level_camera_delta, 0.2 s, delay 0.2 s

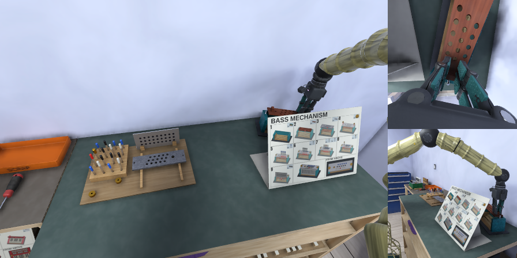R 568 555 787, -5 100 0, 15 0 99, 19. Base. Head -5 41. Camera 694, 0 65 76, 100 0 0

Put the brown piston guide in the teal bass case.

R501503499500500500490 B500500500
